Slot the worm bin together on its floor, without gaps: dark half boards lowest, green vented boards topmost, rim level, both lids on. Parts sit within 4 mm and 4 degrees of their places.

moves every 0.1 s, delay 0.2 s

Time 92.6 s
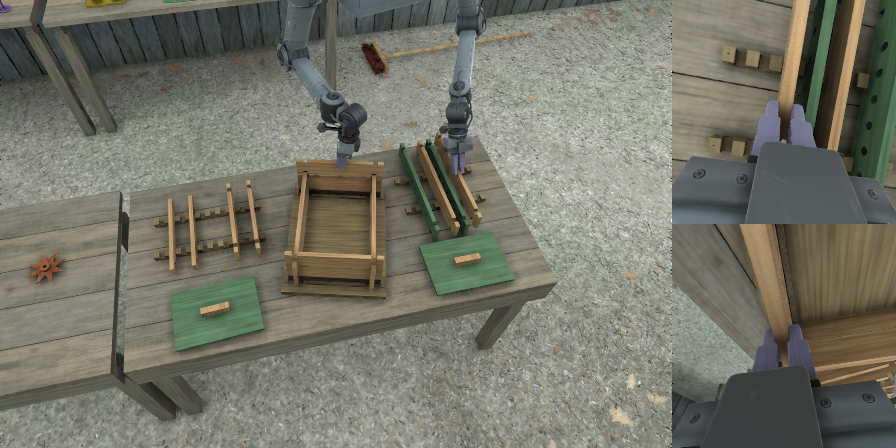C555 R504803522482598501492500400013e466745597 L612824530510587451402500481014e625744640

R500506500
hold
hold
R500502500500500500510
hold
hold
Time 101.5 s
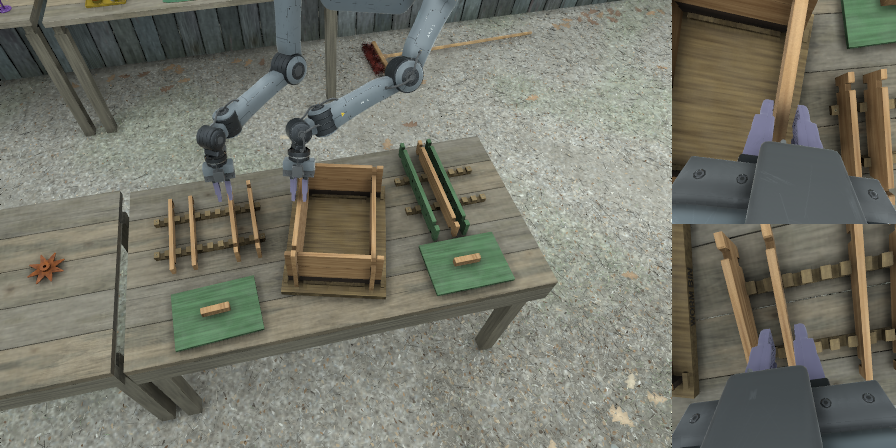C555 R410810492506594466402500482023e463745579 L471792480496586450400500508024e554727545

R502533498 L528484511502498500500
R501523499 L542495516502497500500
R502512501 L550505519502497500500
L551509520502497500500
L552511521502497500500
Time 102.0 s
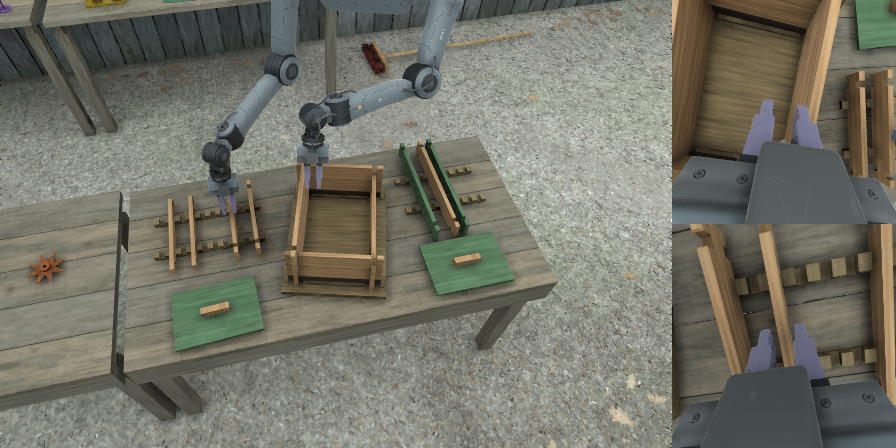C555 R410825491506594467402500481023e459744578 L488785486497588452400499504024e573736547

L551512521502497500500
R500500500 L551513520502496500500
L550513520502496500500
L550513520502497500500
L551513520502497499500
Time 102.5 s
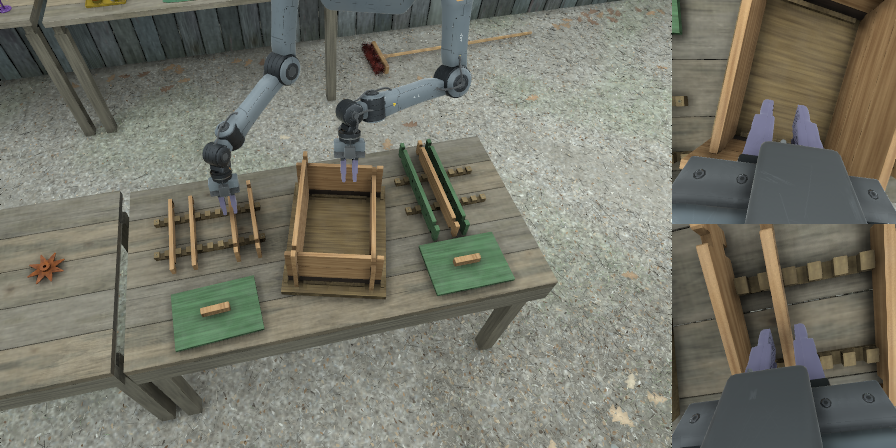C555 R410824491506594466402500481023e459744578 L516791497500589455400499498024e600742558

L551512520502496499500
L550513520502496500500
L550514520502497500500
L550515520502497500500e535491533
L550516520502497500500e532489533
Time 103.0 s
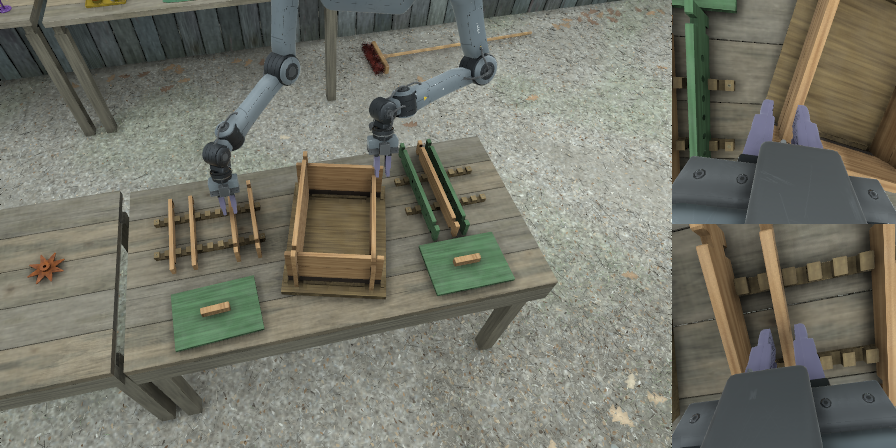C555 R410824491506594466402500481023e459744578 L545798508503591459400499492024e622740574

L549517519502497500500e529487533
L549518520502497500500e526485532
L548519520502497500500e524483529
L547521519502497500500e522483525
L546522518502497500500e520483520
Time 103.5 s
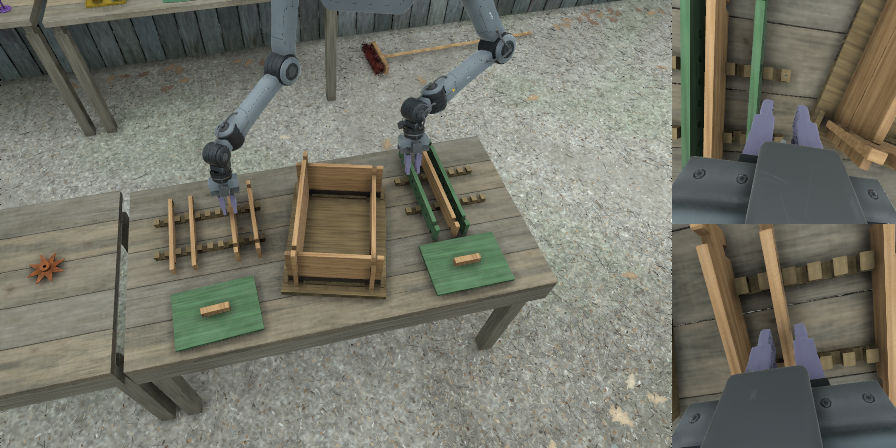C555 R410824491506594466402500481023e459744578 L572808518505593463401499486024e638733592

L542525516502497500500e517484515
L537527515502497500500
L525525510
L514520506
L505511502
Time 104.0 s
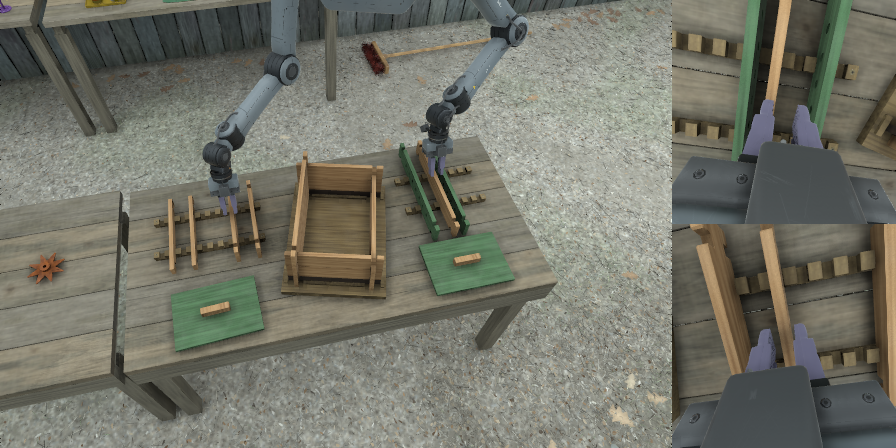C555 R410825491506594466402499481023e459744578 L593821526506594466402500481024e646725599

hold
L500500500
L500500500
R500502500500500499500 L500502500
R500509499 L500509500
R500516499499499499500 L500516500500499500500
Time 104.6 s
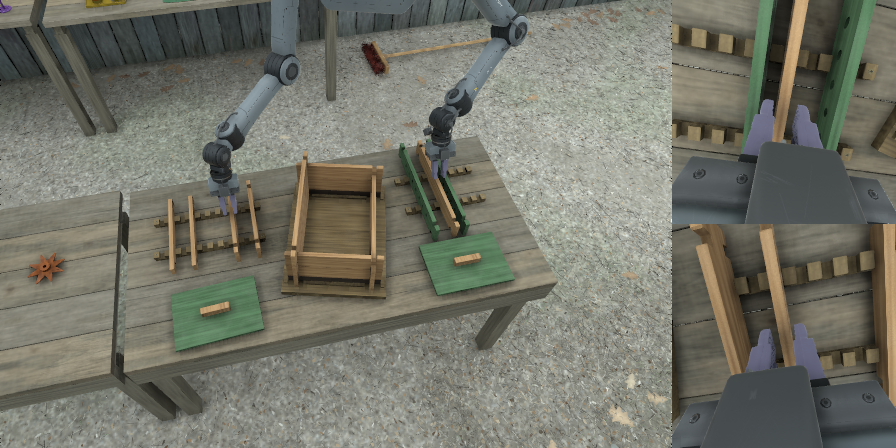C555 R410825491506594466402500481023e458744578 L595825526506594466402500481024e646726599

R501518500 L499519500
R501517500500500500500 L499518500
R500510500 L500510500
R499503500
R500500500
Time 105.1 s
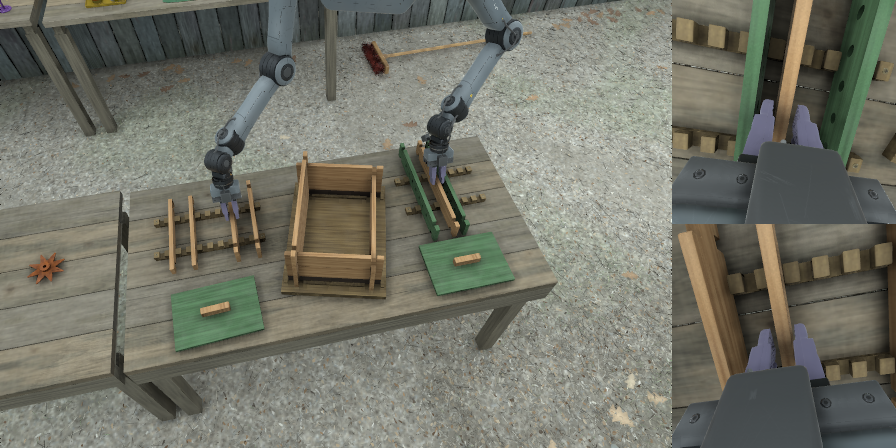C555 R410833491507594466402501481023e454742575 L594833526507594466402500481024e642729598

R501500500500500500476 L500500500501500500476
L500500500
hold
hold
hold
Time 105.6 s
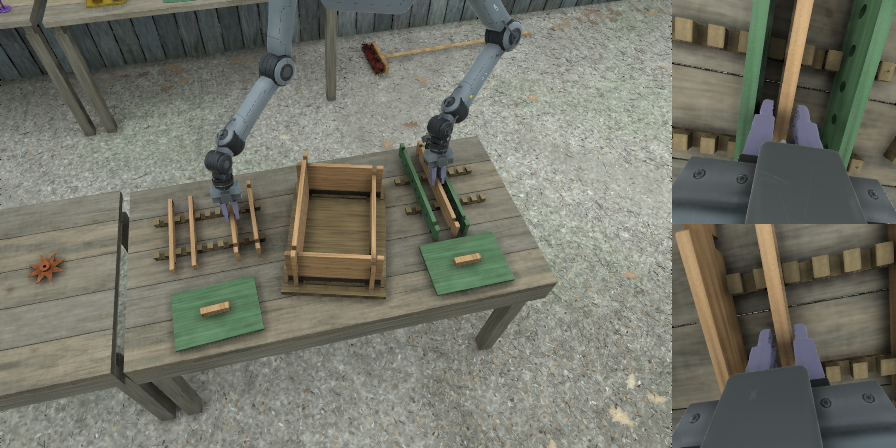C555 R411833491507594466402501481023e455742576 L594833526507594467402500481017e642729598

hold
R500498500 L500498500
R500491500 L500489500
R500484500 L499477499
R500482500 L495465494500501500500e511490500
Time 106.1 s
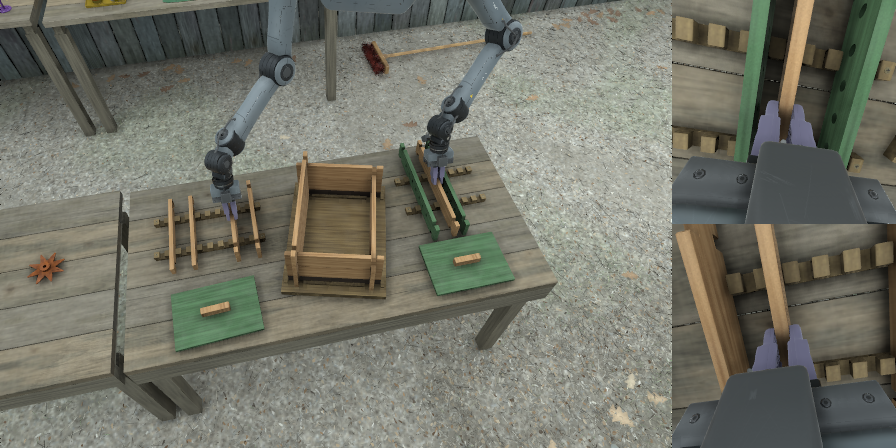C555 R411831491507594466402501481013e455743576 L594831527507594467402500481014e643729599

R500483500 L487457488500502500500
R500489499 L477459479499503500500
L468466473499504500500
L464470470500504500500
L463472468500504500500
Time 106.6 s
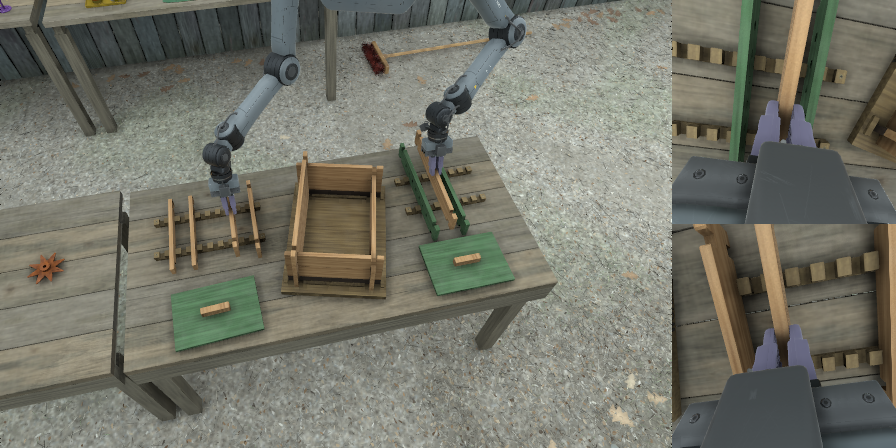C555 R411825491507594466402501481013e458744578 L585811519505594466401500485014e642730597

L463473468500504500500
L464473469500505500500
L463473469500505500500
L463474468500504500500
L463475468500504500500
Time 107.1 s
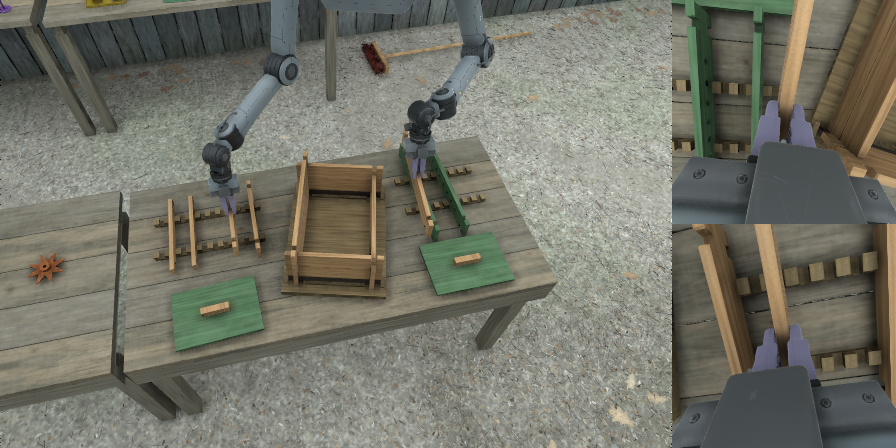C555 R411825491507594466402501481013e458744578 L564796502502594466400500494014e616744590

L462476468499505500500
L462478468499505500500
L462481467500505500500
L461488467500505500500
L463496469499504500500
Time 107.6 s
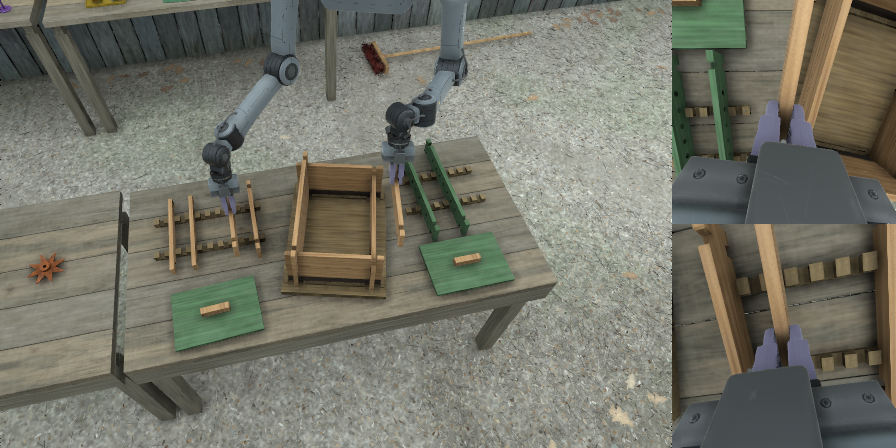C555 R411825491507594466402501481013e458744578 L543784485499594466400500503014e594747573

L475506479499503500500
L487512489
L496510497
hold
L500500500
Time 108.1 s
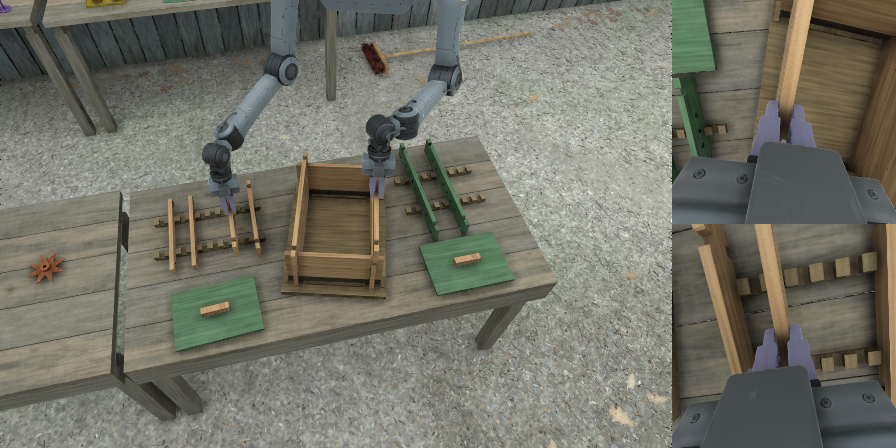C555 R411825491507594466402501481013e458744578 L531786475498594466400501507014e590743559

hold
L500501500
L500506500500501501500
L500511500
L500513500
L500513499
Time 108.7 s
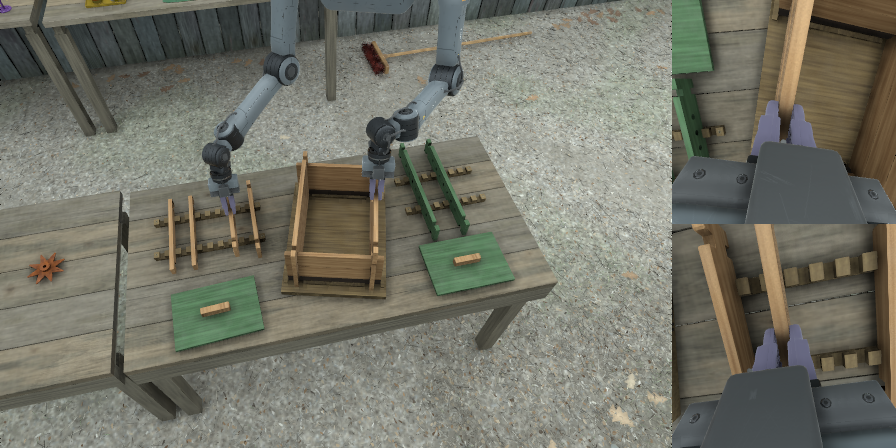C555 R411825491507594466402501481013e458744578 L531789475497594466400500508014e591743559

L500512499
L500512500501500500500
L500511500
L500510500e506497495
L501506500e505498495
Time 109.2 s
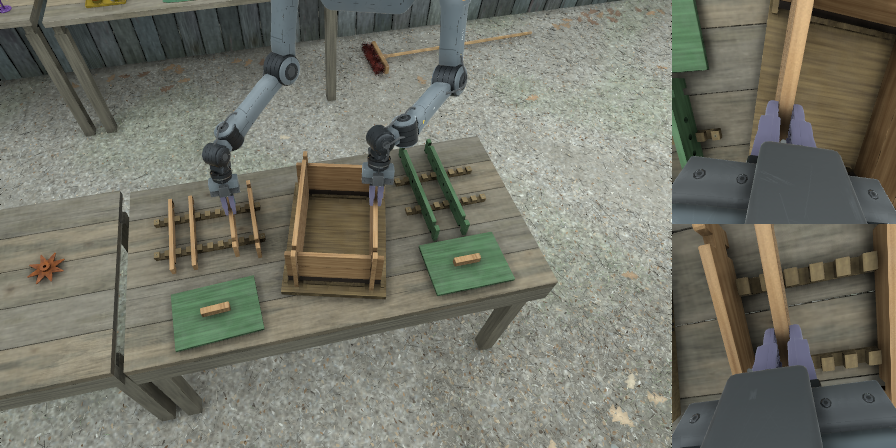C555 R411825491507594466402501481013e458744578 L531796475497594467400500508014e593742558

L501502500e502500499
hold
hold
L500502501500500500510
hold
hold
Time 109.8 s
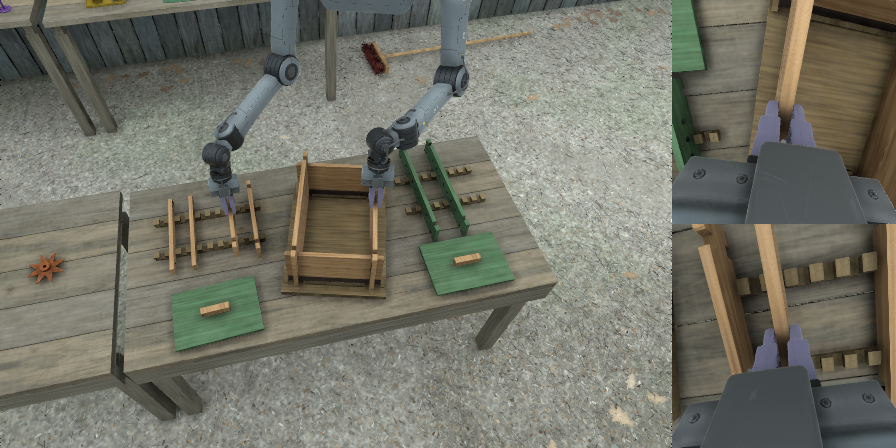C555 R411825491507594466402501481013e458744578 L531797475497594466400500508014e594742556

hold
L500501500
hold
R502495497500498500500 L500494499
R506486492500494500500 L500485500
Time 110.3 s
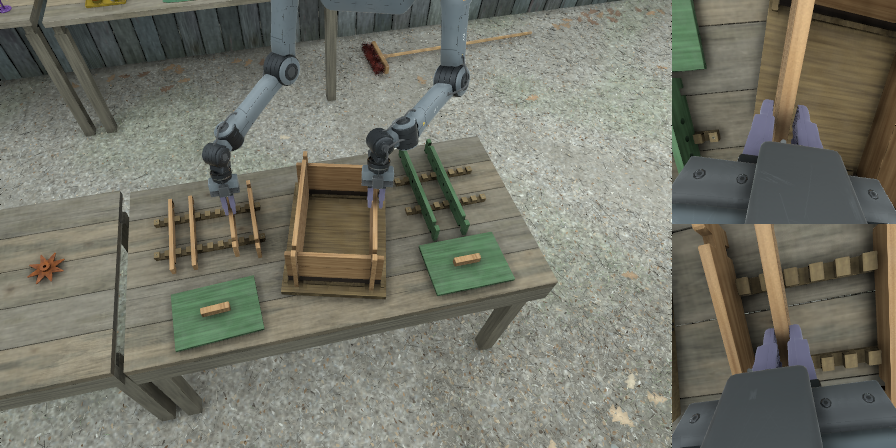C555 R411825491507594466402501481013e458744578 L531798475497594466400500508024e594742556

R512475485500490500500 L501477501
R517465479500486500500 L503473503
R520460476500483500500 L511478509
R521458475500482500500 L522491517500501500500
R522457475500482500500 L529506524
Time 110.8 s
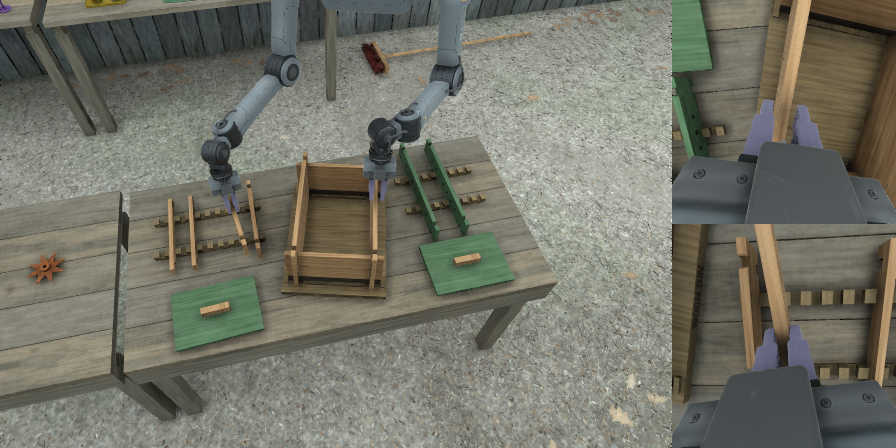C555 R417810482514594468408500461013e459742573 L533787477497594466400499508024e591744562

R523457475500483500500 L532519526500501499500
R522456475500482500500 L532527525500501499500
R521456474500482500500 L531530524500501500500
R520460476500483499500 L529532524
R518466479500485499500 L528533523500501500500
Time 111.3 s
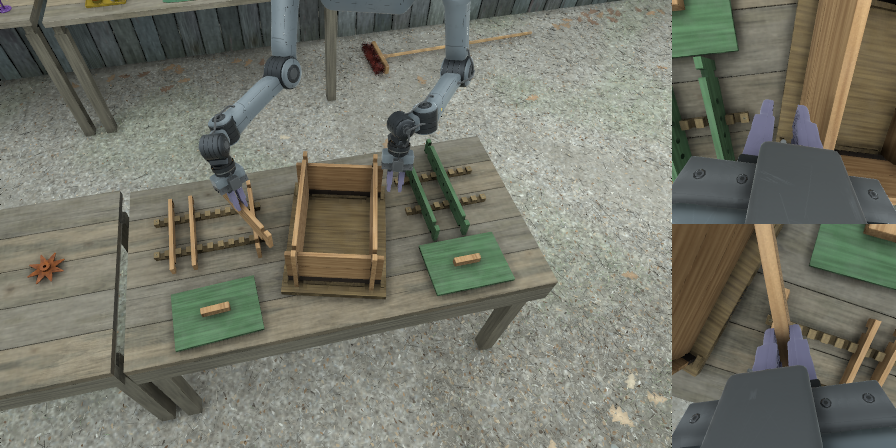C555 R429786468523594475427500432013e460734559 L550797490496594466401500510024e607746576

R515477482500487500500 L528534523500502500500
R512489485500489500500 L528534523
R513499485500489500500 L527533523
R516505481499487500500 L526532522500501500500
R516505481499487500500 L523527518
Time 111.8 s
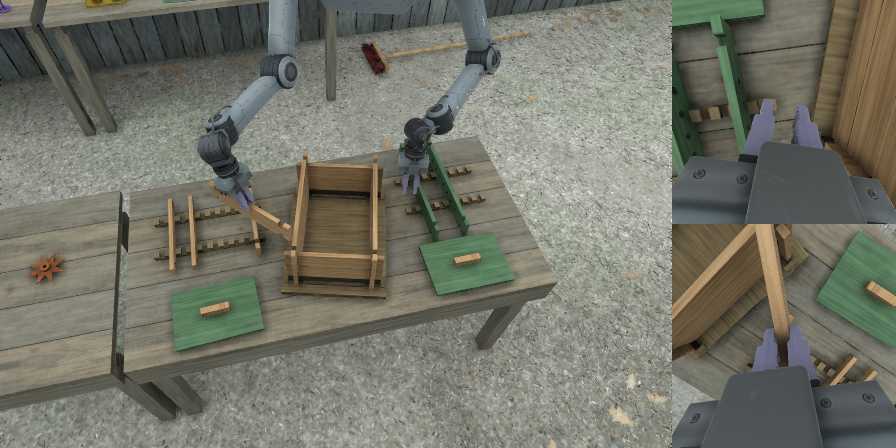C555 R437776458529594482446500416013e458725549 L566815502496594466401500512024e628739582

R512504485500489500500 L516519512
R507503491500493500500 L509511507e508495501
R502501496 L503505503
hold
hold
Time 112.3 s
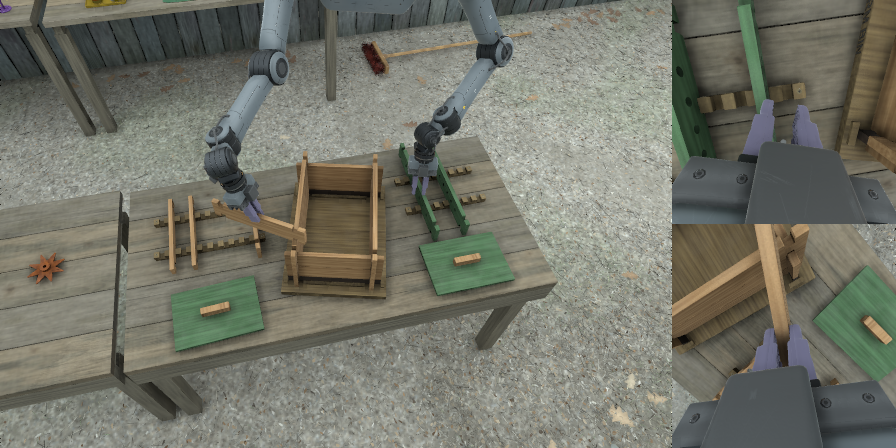C555 R443778451532594486461500408013e453717542 L574825508496594466401500513024e634735585

hold
B500500505
B500500517
B500500534
B500500549
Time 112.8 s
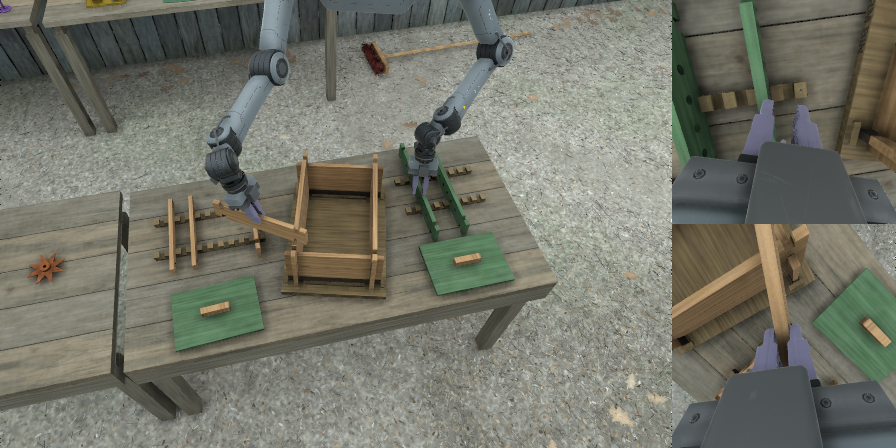C555 R446778450532594487463500407013e454717541 L575825509496594466401500511024e634736587

B500500559
B500500564
R500499500 B500500563
B500500555
B500500542
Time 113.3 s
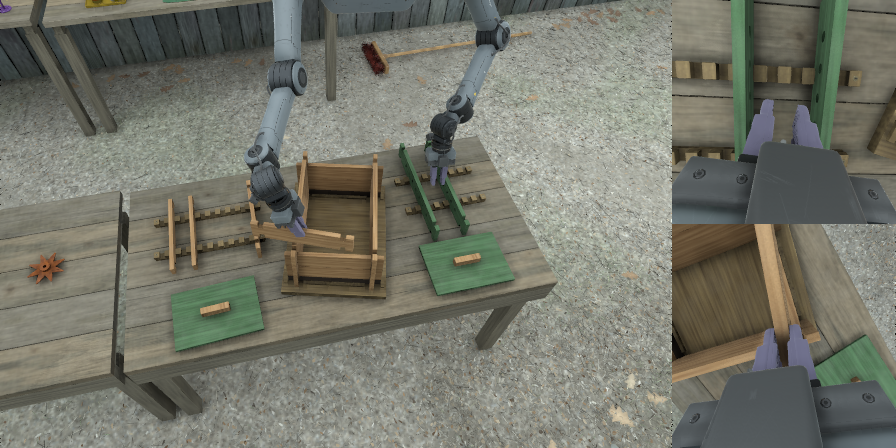C555 R483778436534594495484500401013e471717526 L596825522504594466401500489024e637736610

B500500525
B500500509
hold
hold
hold
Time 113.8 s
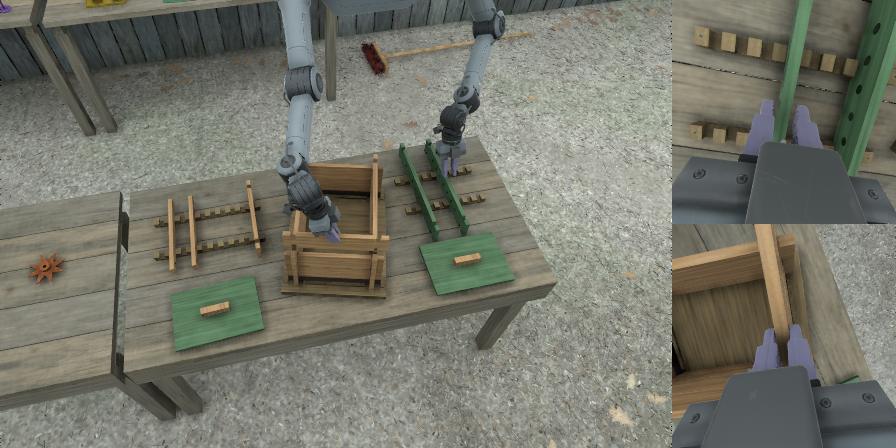C555 R498778432534594497492500400013e478717522 L604825528507594467402500480024e636736620

hold
R499506500
R499512501
R499512501
R499510500
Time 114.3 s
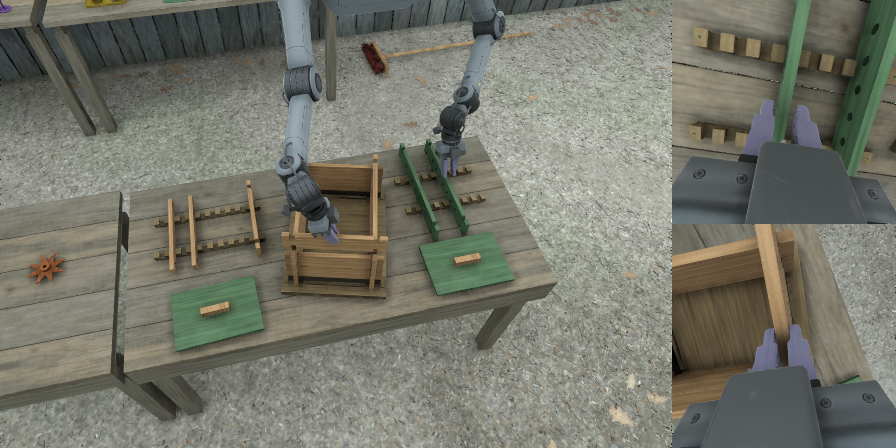C555 R498781433535594497492500400013e477717522 L604825528507594467402500481024e636736620

R499509499
R500509500
R500510500
R500510500
R500509500
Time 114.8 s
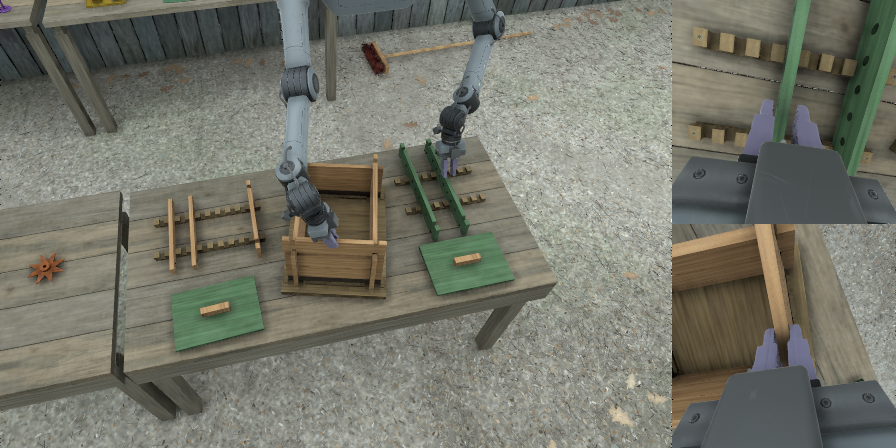C555 R498786433535594497492500400013e475717521 L604825528507594467402500481024e636736620

R500508500
R500505500
hold
hold
R500502501500500500510
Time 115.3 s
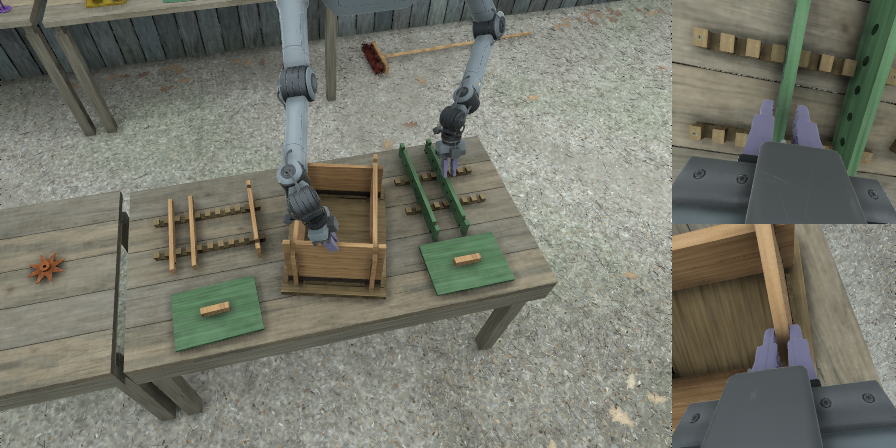C555 R498790433534594497492500400013e474716520 L604825528507594467402500481024e636736620

hold
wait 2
R500498500
R501489499
R501479500
R498471502500501500500
